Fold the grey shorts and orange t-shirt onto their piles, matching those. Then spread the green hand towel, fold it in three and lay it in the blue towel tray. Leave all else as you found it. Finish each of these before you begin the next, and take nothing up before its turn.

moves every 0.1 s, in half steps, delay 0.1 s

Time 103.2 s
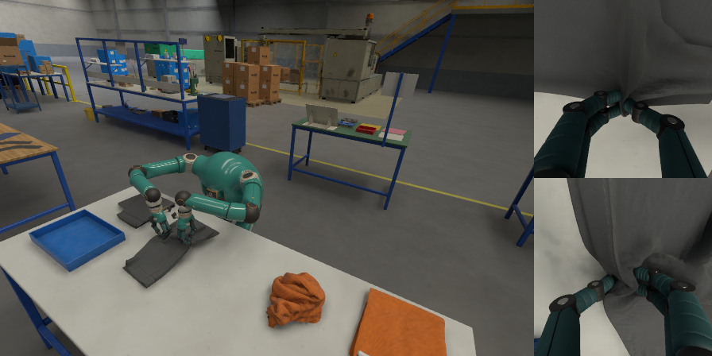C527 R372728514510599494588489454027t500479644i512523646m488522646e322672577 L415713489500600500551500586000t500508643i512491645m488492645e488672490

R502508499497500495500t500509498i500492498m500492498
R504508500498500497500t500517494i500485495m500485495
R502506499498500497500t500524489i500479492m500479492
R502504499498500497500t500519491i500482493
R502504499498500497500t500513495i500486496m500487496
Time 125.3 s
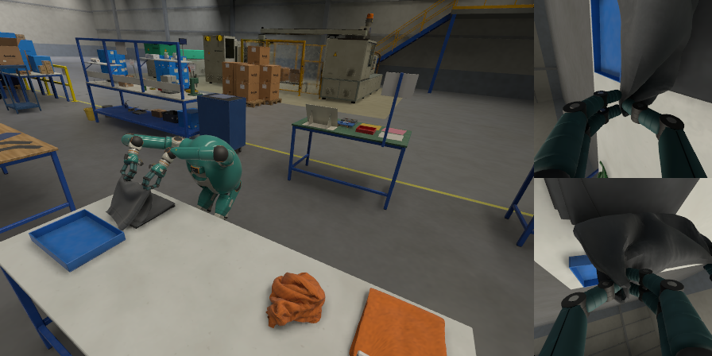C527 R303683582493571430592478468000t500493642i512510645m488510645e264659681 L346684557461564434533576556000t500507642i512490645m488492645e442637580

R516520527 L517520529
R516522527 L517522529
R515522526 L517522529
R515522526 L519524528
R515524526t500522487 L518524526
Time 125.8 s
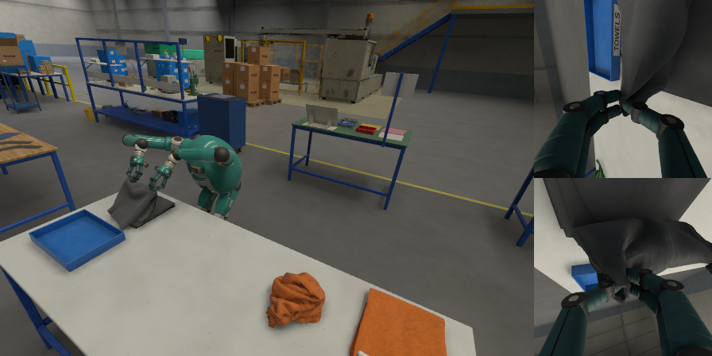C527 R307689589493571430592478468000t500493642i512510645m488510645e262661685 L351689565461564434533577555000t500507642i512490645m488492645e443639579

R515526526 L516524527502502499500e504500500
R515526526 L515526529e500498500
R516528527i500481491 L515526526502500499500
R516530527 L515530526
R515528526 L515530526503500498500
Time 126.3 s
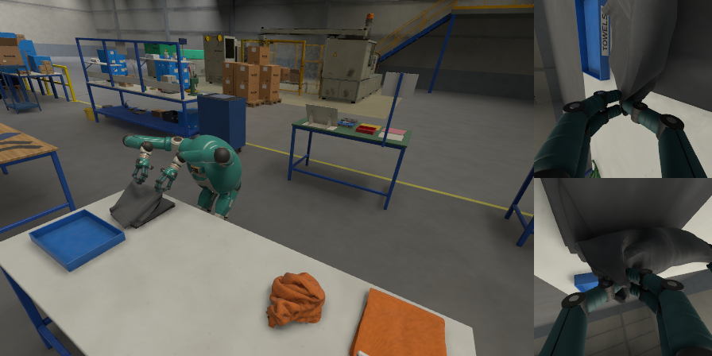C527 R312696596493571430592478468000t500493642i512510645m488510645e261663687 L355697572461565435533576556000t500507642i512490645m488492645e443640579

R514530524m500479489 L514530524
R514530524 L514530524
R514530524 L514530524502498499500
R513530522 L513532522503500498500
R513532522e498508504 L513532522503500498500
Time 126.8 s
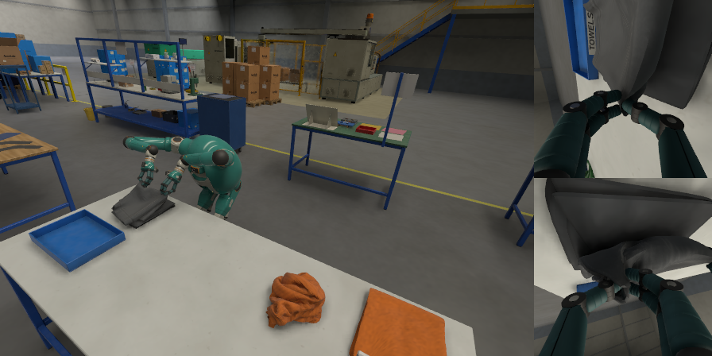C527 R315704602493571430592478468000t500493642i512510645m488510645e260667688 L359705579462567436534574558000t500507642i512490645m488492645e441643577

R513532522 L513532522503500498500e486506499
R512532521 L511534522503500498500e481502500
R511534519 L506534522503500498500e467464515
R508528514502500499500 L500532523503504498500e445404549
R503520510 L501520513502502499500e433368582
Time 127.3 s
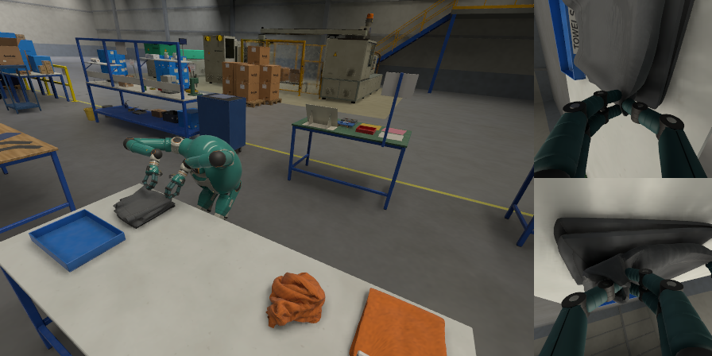C527 R319713608493571430592478468000t500493642i512510645m488510645e260670689 L362714585463569439535572560000t500507642i512490645m488492645e433635581

R502516508 L504514507e426378595
R504516507 L510514501e430410593
R505516504e501530497 L509514499501498497500e447448564
R503514505e501542497 L507512500e468480533
R501510502e500528500 L503508501e484496512
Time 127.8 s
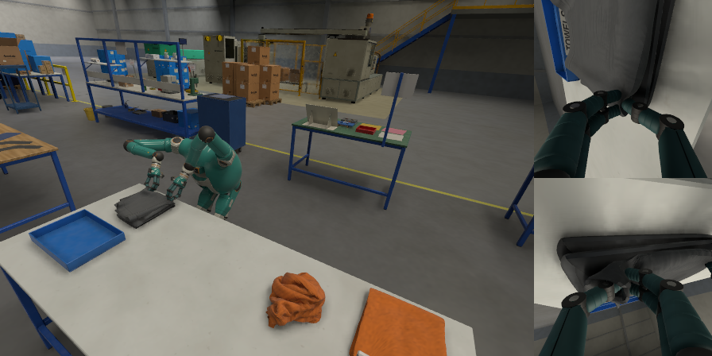C527 R320717610493571430592478468000t500493642i512510645m488510645e260677688 L363718586463570438536572560000t500507642i512490645m488492645e417614600

L502504499e493500504
Le498502501
hold
R500500500t500521488i500482491m500480490 Lt500480488i500519491m500517491
Rt500518490i500484493m500482492 Lt500483491i500516493m500514493
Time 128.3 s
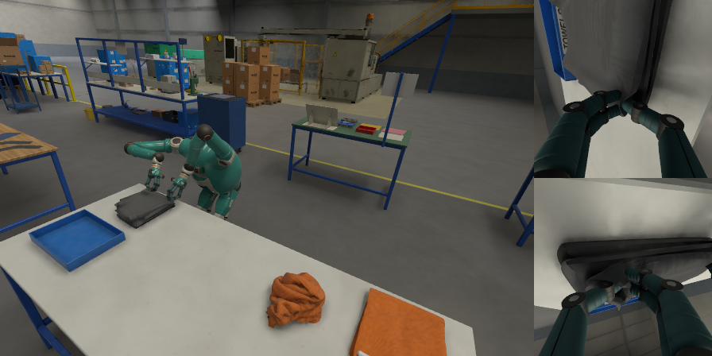C527 R320718610493571430592478468000t500493642i512510645m488510645e260678688 L364719586464570438536572560000t500507642i512490645m488492645e417614600

Rt500517491i500485493m500483492e500510500 L498502501t500485493i500515494m500513494
Rt500511495i500490496m500488495 L497500499t500491496i500510496m500508496e502506492
R498500501t500498501i500501500m500500499 L499500498498500501500t500503501i500499500m500498500e510508485
Rt500490503i500507501m500506501 L500498496t500510503i500493501m500492501e512510486
Rt500488503i500509502m500508501e500512500 Lt500511503i500492501m500492501e512510486
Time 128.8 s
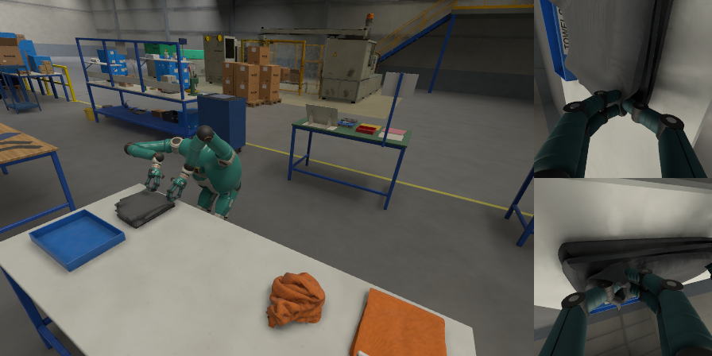C527 R320718610493571430592478468005t500490644i512511645m488512645e259679689 L363719586463569438535572560005t500510644i512489646m488489646e418616598

Rt500486502i500511501m500511501 L496496498t500513502i500489501m500489501
Rt500492501i500506501m500507501 L498498497t500506501i500495501m500494501e512510486
R497500499t500494500i500506500m500506500 L498498497t500509500i500494500m500494500e515512482
R498500501t500496500i500504500m500504500e500512500 L499500498502500499500i500496500m500496500e514510485
R500498504502502499500e502518499 L501498502503500498500t500508500i500496500e516506488
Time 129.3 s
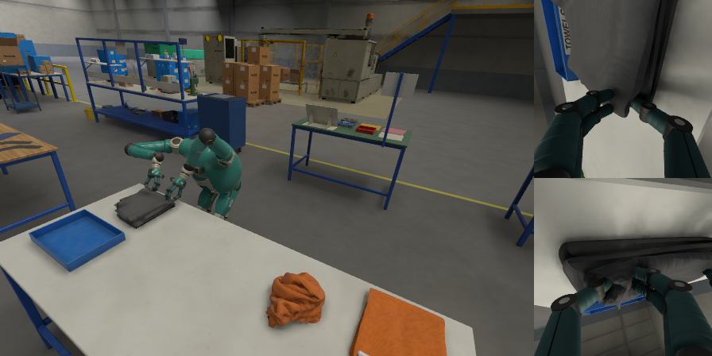C527 R319718610493571430592478468029t500476645i512522646m488522646e260681689 L363718585463570438536572560026t500521645i512479647m488478647e422618595

R502496508505500497500t500497500i500503500m500503500e502516499 L506498506507500496500t500509501i500496500m500496500e520504490
R503490512507500496500e499504503 L509496511510500494500t500509501e526498494
R504488514509500495500t500497500i500504500m500504500e499494503 L510494513512500493500t500510501i500497500m500496500e532498495
R504486514510500494500t500498500i500503500m500503500 L510488513514502492500t500503500e538500494
R502484515512500493500t500498500i500503500m500503500 L511486510515500491500t500499500i500497500m500497500e543502491
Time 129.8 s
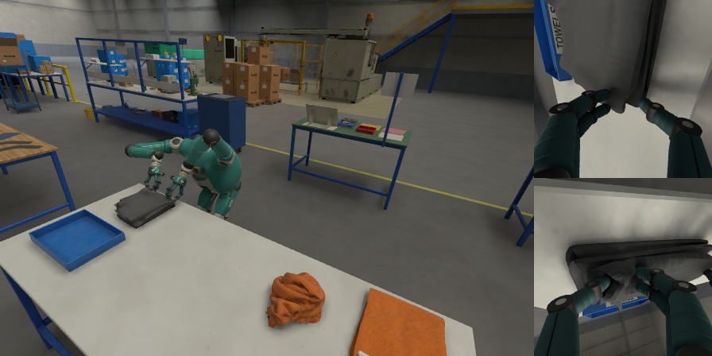C527 R320716613496576435591477466037t500472645i512526647m488526646e259681689 L365716588468577445540563566041t500532646i512474647m488474647e429618593

R501480513515502494500 L508484509517500490500e544508488
R502480511516502495500t500499500 L507484508517500490500t500498500m500499500e542512489
R501478506516502495500 L508480505517500490500e539514488
R500478507519504496500 L507478503517500490500e537514487
R499476505520504498500 L505476501515500491500e532516488
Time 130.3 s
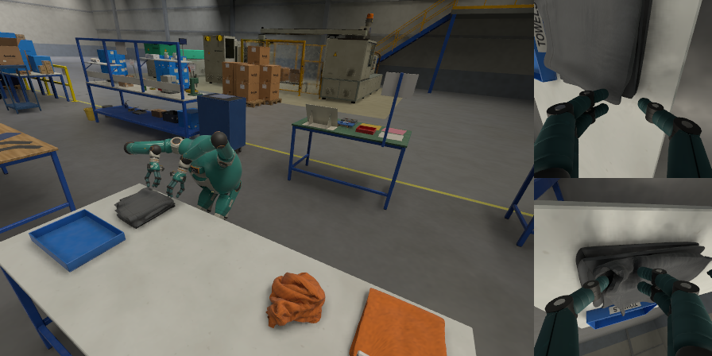C527 R320710617498585448589477461040t500471645i512528647m488528647e260675687 L367712590475588459545548575041t500530646i512472647m488472647e440621590

R499474503520504498500 L504476500515500491500e528518488
R498474501520504498500 L504474495514502489500e523514491
R496474500520504498500 L503472493514506489500e519512493
R493474497520502498500 L503472489513510490500e520516490
R491472493521502499500 L502472485510512489500e518522487
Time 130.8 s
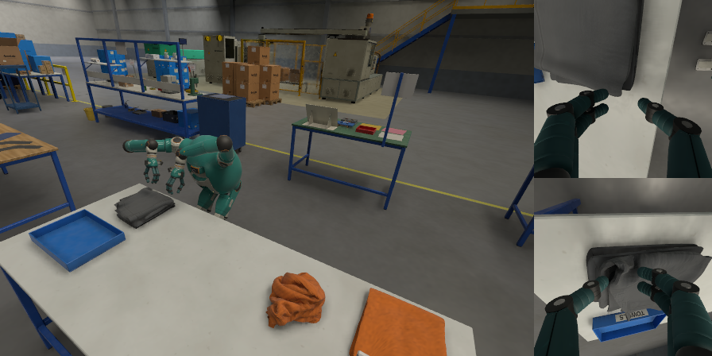C527 R319703617499593464587483454040t500471645i512528647m488528647e263670681 L368704590483595472552533579041t500529646i512472647m488472647e447626587

R488472488519502500500 L501472478510512489500e512524486
R487474487519504500500 L501470474510510489500e508524486
R485476486518504499500 L501470474508510490500e502524485
R486478488516502500500e511476484 L499476475508510490500e499520487
R488482488512500500500e510472489 L498480478506508494500e497516490
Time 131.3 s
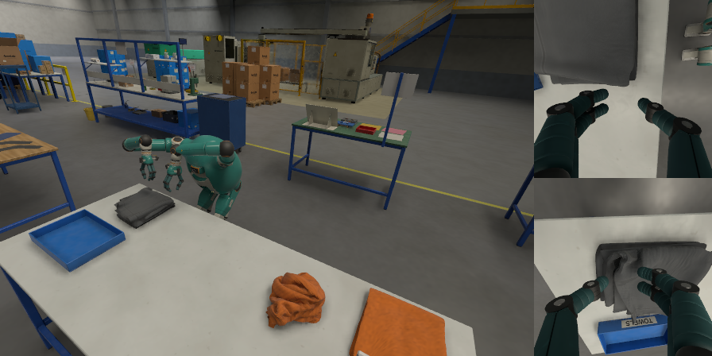C527 R316696614499598481586491450040t500471645i512528647m488528647e266664674 L369697584489598483563520575041t500529646i512472647m488472647e449632583

R492488491507502500500e508478493 L500486484504504495500e498512492
Re503488498
R499498498
R500500500500500500500
hold
Rt500501500i500499500m500499500
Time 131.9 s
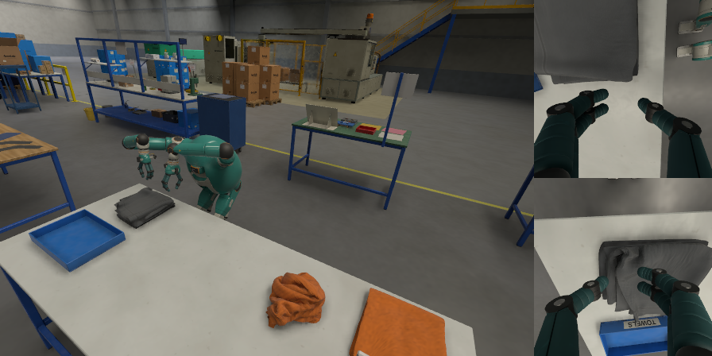C527 R315695613499599484586493449040t500471645i512528647m488528647e267661673 L369695582491598485564517574041t500529646i512472647m488472647e448634582

R500502500502500499500 L495504499502500499500
R499506498503500501500m500499500 L488508500503500498500
R499510498504500500500t500508498i500494499m500494499 L482512501505500497500
R501514497506500499500t500504500i500496500m500496500e504496495 L479516501505500497500
R501518497509500499500t500504500i500496500m500495500e502496496 L477518500507500496500
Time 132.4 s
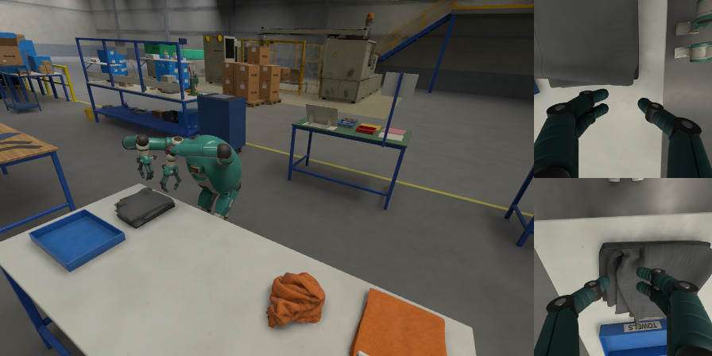C527 R315697613499599488586495449031t500476645i512524646m488524646e268662672 L365697582493599488565514575041t500529646i512472647m488472647e444634581

R499518498509498499500t500506499i500495499m500495499 L477520500509500495500
R499520498509498499500t500503500i500497500m500497500 L477522500509500495500
R499522498509500499500t500504499i500496499m500497499 L478524499507500496500
R501522497507500500500t500513496i500490497m500490497 L481524500507500496500
R501522497507500500500t500503501i500497501m500497501 L484524500507500496500
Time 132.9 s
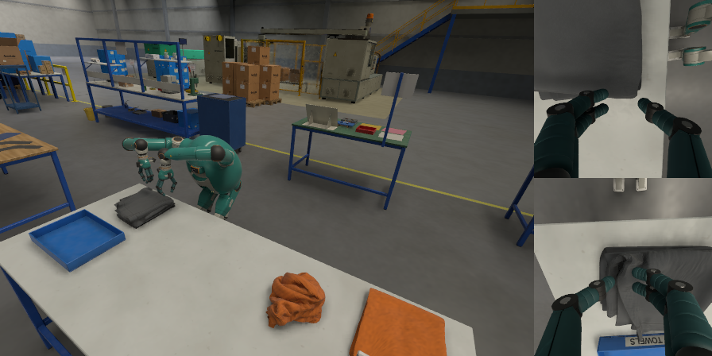C527 R315702613499600496586498449018t500483644i512518645m488518645e269663670 L359703582498600496565505576041t500529646i512472647m488472647e435638580

R501524497506500499500t500501502i500498502m500498502 L486524499507500496500
R500526500506500499500t500498503i500499502m500500502 L487526501505500497500
R500528500t500505499i500496499m500496499 L488526500503500498500
R500528500t500514494i500489496m500489496 L491528501
R500528500t500499500i500499500m500499500 L491528501
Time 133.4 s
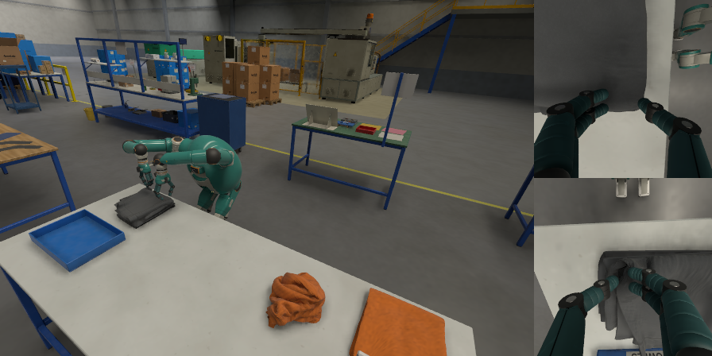C527 R315709612500600500586500449006t500490644i512512645m488512645e269667669 L356710582501600500565500576041t500529646i512472647m488472647e430641578

R500530500 L491528501e492506498
R500528500 L494526501e490506499
R500526500 L496524500e495506499
R500522500 L497520499
R500514500 L497512499
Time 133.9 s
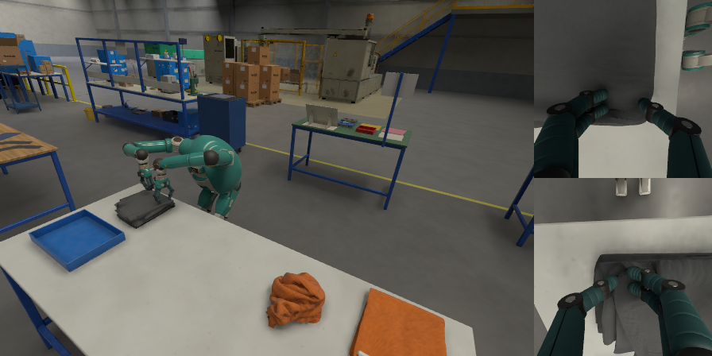C527 R315716612500600500586500449011t500485645i512513646m488513646e268671669 L355717582500600500565500576040t500529646i512472647m488472647e427643578

R500508500 L500508500
Ri500501500
hold
Ri500502501m500501501
R500502500i500502501
R500506500 L500506500
R500508500 L500508500m500498501
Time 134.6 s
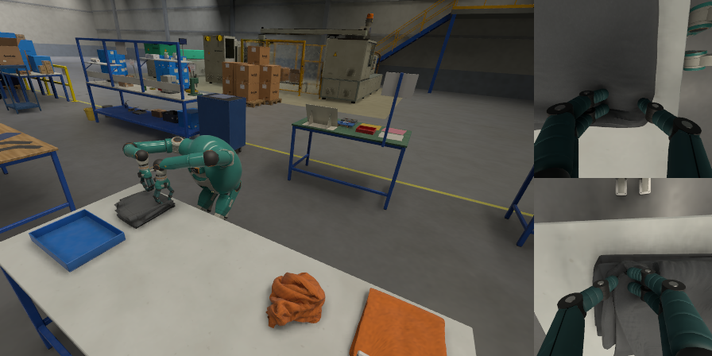C527 R315718613500600500586500449012t500485645i512514647m488513647e268671669 L354718582500600500565500576040t500529645i512472647m488473646e427644578

R500504500 L500506500
Rm500502500 L502502499t500499500
hold
Ri500502500
Rm500502501 Lm500497501
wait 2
R499502498m500502501
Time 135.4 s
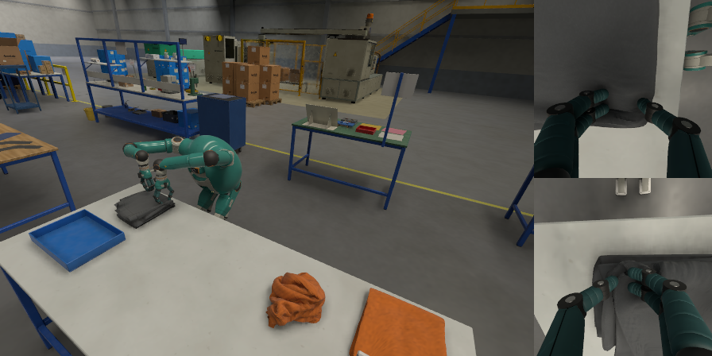C527 R315718613500600500586500449013t500485645i512515646m488514646e268672669 L354718582500600500565500576039t500529645i512472647m488473646e427644578

R496502500
R491502505i500500501 L500502500t500501500m500497501
R490502506m500502501
R490504506
R489502504 Lm500497501
R489502504m500499500
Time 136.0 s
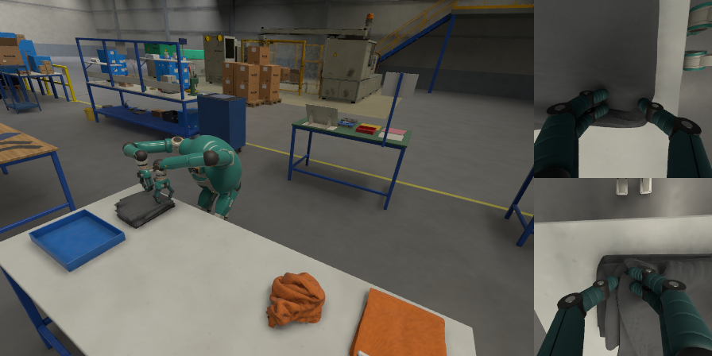C527 R313718614500600500586500449014t500485645i512515647m488516647e267672672 L354718582500600500565500576040t500529645i512472647m488472647e427644578

R488502507i500499499m500498500
R488502507
R489502504m500497499
R489504504m500496499
R488502507 Lm500496501
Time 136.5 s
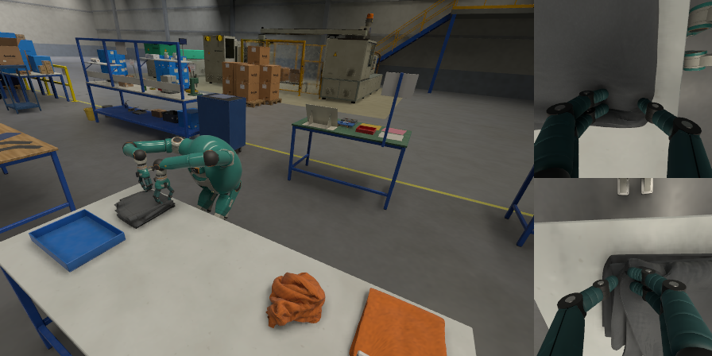C527 R310718615500600500586500449014t500485645i512514646m488516647e265672674 L354718582500600500565500576040t500529645i512472647m488472647e427644578

R490502506m500496499
hold
hold
R499500498
hold
R500494500 L501496497
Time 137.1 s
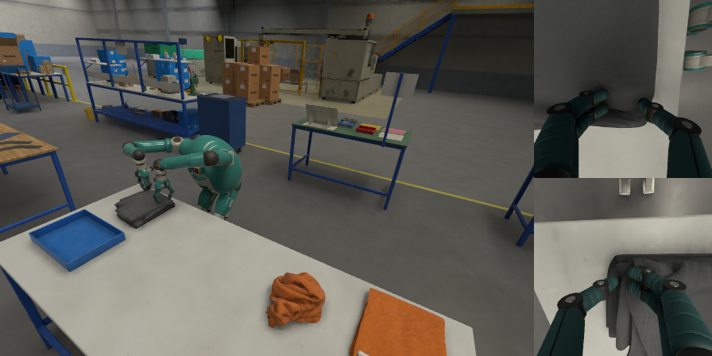C527 R309718616500600500586500449012t500485645i512514646m488513646e265672675 L354718582500600500565500576040t500529645i512472647m488472647e427644578

R500484500m500501500 L502488499m500497500
R498472501 L500476500m500497500
R497462499 L500464500
R497454499m500501500 L502456499500502500500m500501500
R497452499e503468501 L503454498m500502500
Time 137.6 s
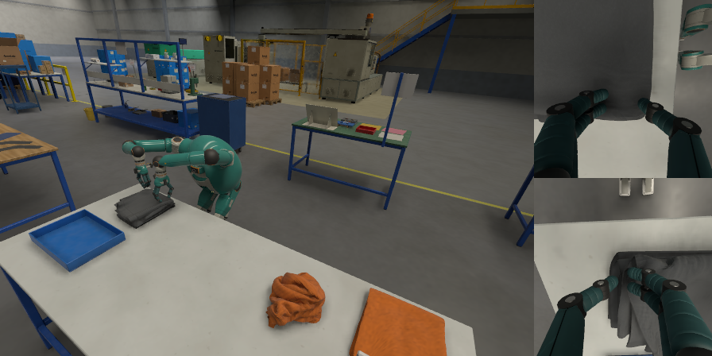C527 R308710616500600500586500449012t500485645i512514646m488513646e265668675 L355710582500600500566500575042t500529645i512472647m488469647e428641579

R495452499e502458503 L507454496500506500500m500503500
R492454495e505460501 L514456492500510500500e505488504
R490458492e506472499 L520458483500512500500e525488504
R487460489e508474498 L531462477501514502500e534490503
R485462486e507468500 L536462474500514500500
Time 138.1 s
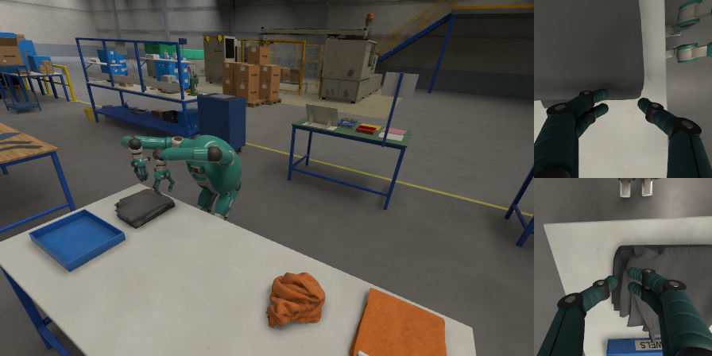C527 R306698615500600500586500449012t500485645i512514646m488514646e267659675 L359698579499600500572500569041t500529645i512472647m488472647e434637580

R483470487e507472500 L537470473500512500500
R486476488 L532474476500508500500
R488484488 L526482482500506500500
R493490492 L516490488
L506498494499502498500
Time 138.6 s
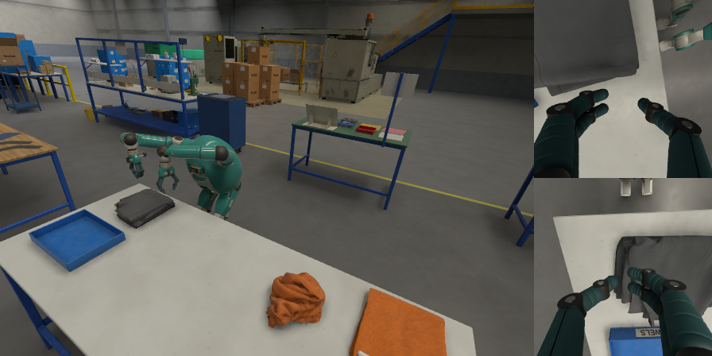C527 R302692612500600500586500449012t500485645i512514646m488514646e268654674 L367692573499600500577501563041t500529645i512472647m488472647e442637580

R500500500
hold
Ri500501500m500501500
R501500490498500501500
R500500477498500504500t500499500m500502500
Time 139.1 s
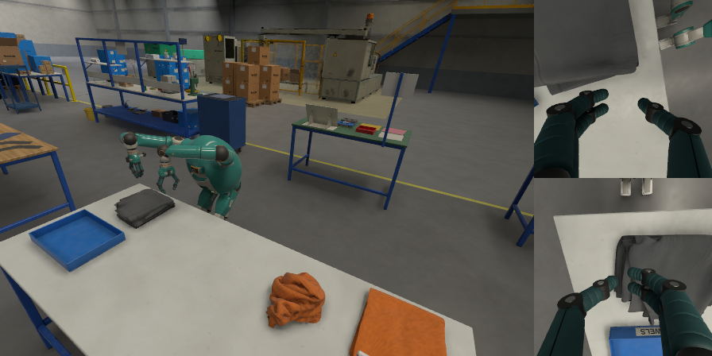C527 R302692611500600500586500449013t500485645i512515646m488514646e268654674 L367692573500600500578500563041t500529645i512472647m488472647e441637580

R500502458497500507500t500498500i500502500m500502500
R501502443495500508500i500501500
R502502433492500510500t500496500i500503500m500503500
R502504429490500511500t500499500i500501500m500501500
R502506429489500513500t500496500i500504500m500504500
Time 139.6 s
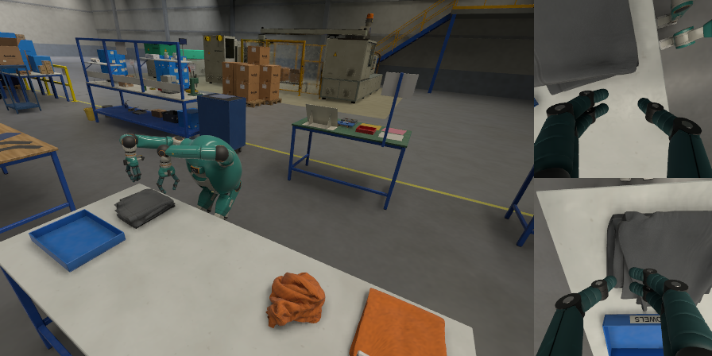C527 R302693595492600494586504449019t500481645i512517646m488517646e275654663 L367692573500600500578500563041t500529645i512472647m488472647e441637580

R500506433489500513500t500499500i500502500m500501500e535494458
R500506437490500511500t500495500i500505500m500505500e532494467
R497510441490500511500t500499500i500501500m500501500
R496512446489500513500t500495500i500505500m500506500
R494512450489500513500t500499500i500501500m500501500
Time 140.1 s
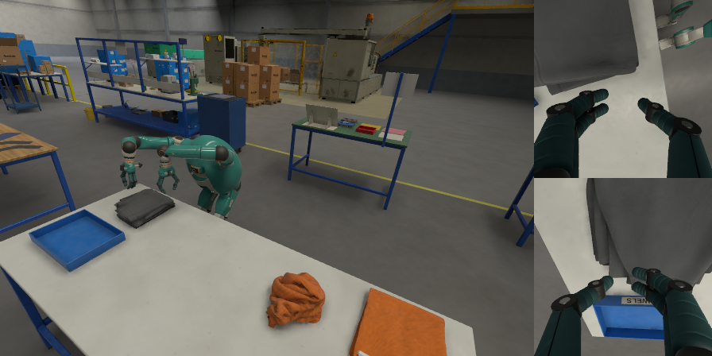C527 R302695578481597486585509448026t500478645i512521647m488521646e284654654 L367692573500600500578500563041t500529645i512472647m488472647e441637580

R492514456490500511500t500494500i500506500m500506500
R491516461490500511500t500499500i500501500m500501500
R489518467490500511500t500495500i500505500m500505500
R487522470493500509500
R487532475496500505500
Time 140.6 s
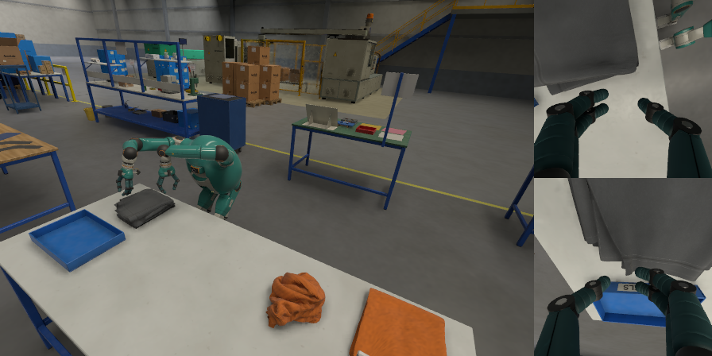C527 R299699568472593478584513447037t500472645i512526647m488526647e289657649 L367692573500600500578500563041t500529645i512472647m488472647e441637580

R489542478
R492542486
R492534491
R495524496
R494516501
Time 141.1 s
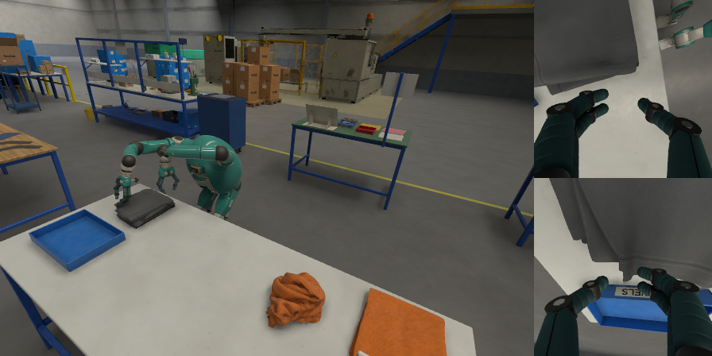C527 R296709564471593478584513447040t500471645i512528647m488528647e289662647 L367692573500600500578500563041t500529645i512472647m488472647e441637580

R491514505e491498508
R490512506
R490510506
R490512506
R490510506
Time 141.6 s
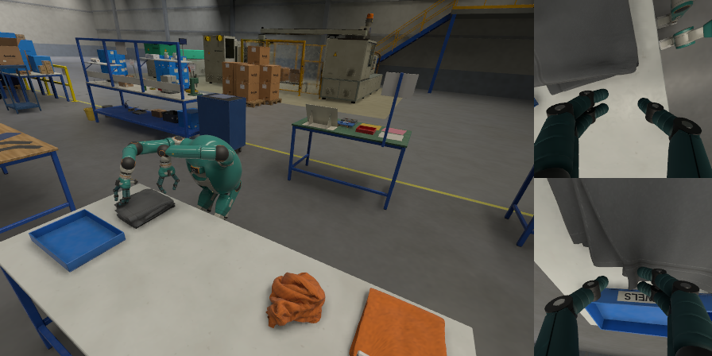C527 R294712566471593477584513447040t500471645i512528647m488528647e287663649 L367692573500600500578500563041t500529645i512472647m488472647e441637580

R490510506
R488510507
R488510507
R488510507
R488510507
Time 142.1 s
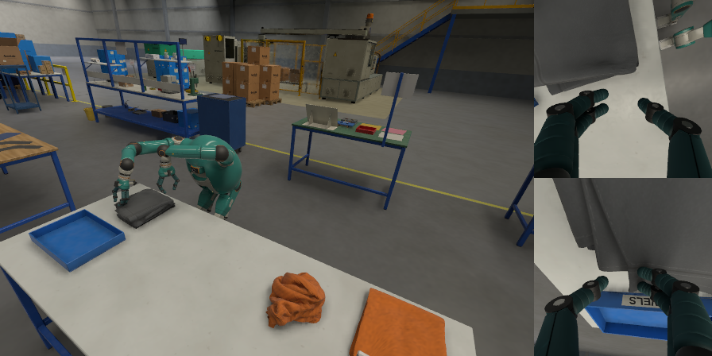C527 R291715568471593478584513447040t500471645i512528647m488528647e284664651 L367692573500600500578500563041t500529645i512472647m488472647e441637580

R488510507
R488510507
R488510507
R490510506
R491506505
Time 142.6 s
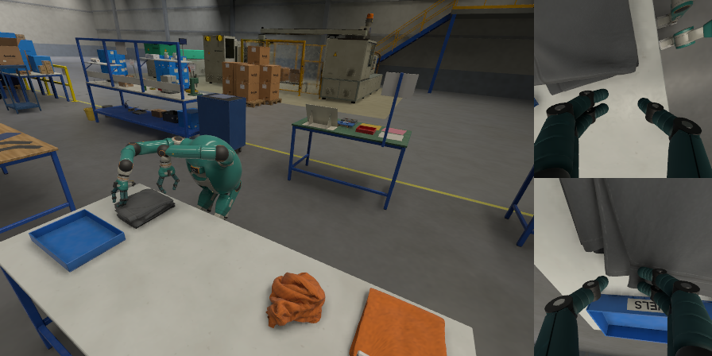C527 R288717569471593477584513447040t500471645i512529647m488528647e281665653 L367692573500600500578500563041t500529645i512472647m488472647e441637580

R495504503
L500500500
hold
Ri500498500
R498498501501500502500 L500498500500504500500
R498492501 L500496500500508500500
R498482501i500497500 L499494498500514500500
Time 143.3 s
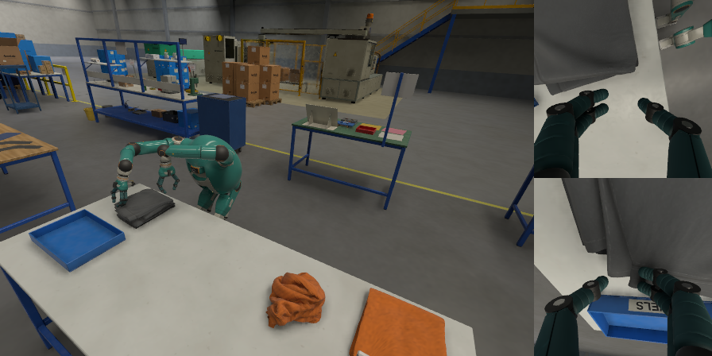C527 R287717570471593477584513447040t500471645i512529647m488528647e281665654 L367692573500600500579500561041t500529645i512472647m488472647e441637580

R501472502 L500492496500518500500
R504464502i500499500 L500492496500524500500
R504462502i500501500m500501500 L501490495500528500500i500499500m500499500
R503460505t500499500i500503500m500502500 L502490492498528501500t500501500
R503460510500500496500i500502500m500501500 L501490490494526501500
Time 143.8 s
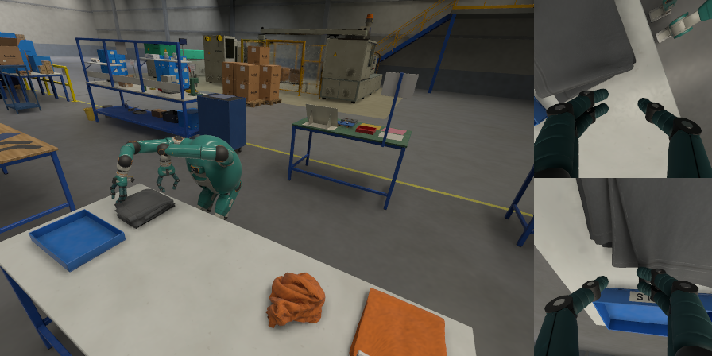C527 R288709570471593477584514447040t500471645i512527647m488528647e282661654 L367690572500600500590500544041t500529645i512472647m488472647e442637580

R504460514500500493500t500497500i500503500m500503500 L501488490491526501500t500503500i500497500m500497500
R501460518500500493500t500499500i500501500m500501500 L502488487489526502500t500501500i500499500m500499500
R499460526501500495500t500496500i500504500m500504500 L501488483488526503500t500503500i500496500m500496500e510492506
R501462532501498495500t500499500i500501500m500501500e482476529 L500490481488526503500t500501500i500499500m500499500
R499462538500498493500t500496500i500504500m500504500 L501488478488526503500t500504500i500496500m500496500
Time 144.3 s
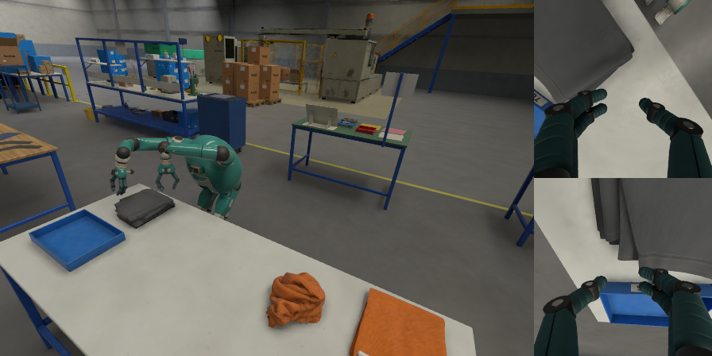C527 R288698576476594478585509448046t500468645i512531647m488531647e278656659 L367687568497600491598505520046t500532645i512469647m488469647e443636580

R500460542500500493500t500499500i500501500m500501500 L502488476488526503500t500501500i500499500m500499500
R500464547502500492500t500496500i500505500m500504500 L502490473489526502500t500504500i500496500m500496500
R498464552502500492500t500499500i500501500m500501500 L501488471489526502500t500501500i500499500m500499500
R497466553500500493500t500496500i500505500m500504500 L501490471489526504500t500504500i500495500m500496500
R497468550501498495500t500499500i500501500m500501500 L501490471489524504500t500501500i500499500m500499500
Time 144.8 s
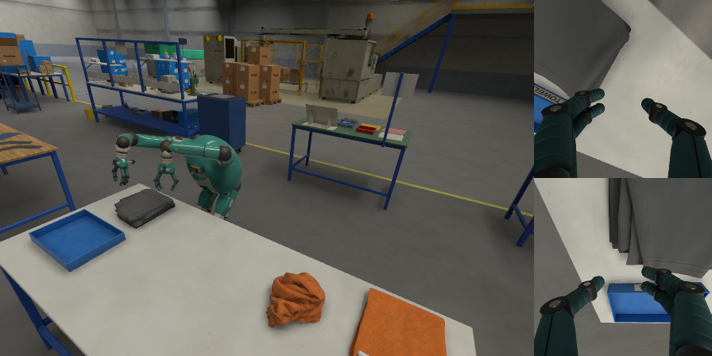C527 R288688588483596478585504448052t500465645i512534647m488534647e272652669 L368684561491598483600508495052t500535645i512466647m488466647e447637580

R500474542501498495500t500496500i500504500m500504500 L502492476491518501500t500504500i500496500m500496500
R499480533 L502494480494514501500
R499488522 L500498488
L500500496498502501500
L499500498
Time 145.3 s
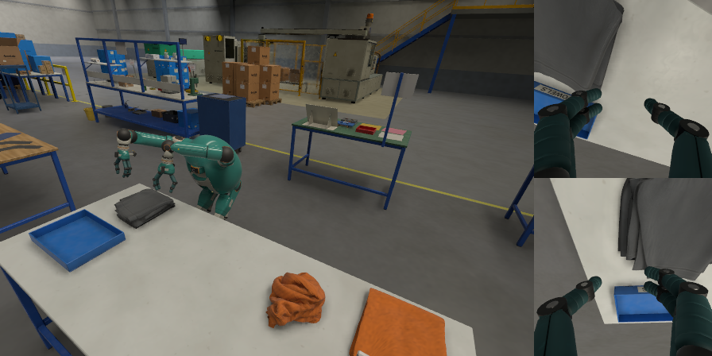C527 R288682597486596478586501449060t500461645i512538647m488538647e269650675 L368682556486597479598509481060t500539645i512462647m488462647e448638580

hold
hold
hold
B500502500
B501504500
B501505500
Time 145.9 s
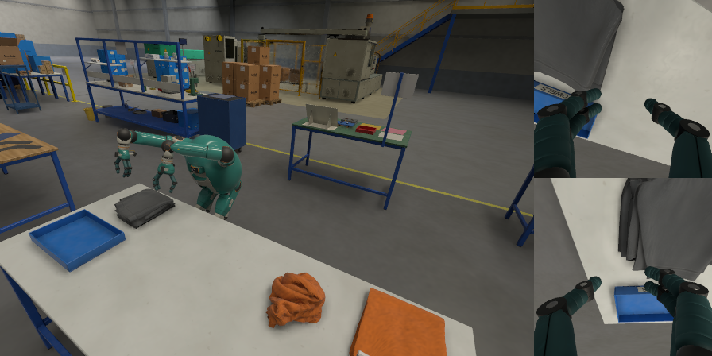C527 R288682597486597478586501449060t500461645i512538647m488538647e270650675 L368682555486597478598509481060t500539645i512462647m488462647e449638580

B501506500
B501508500
B501510500
B501511500
B501512500
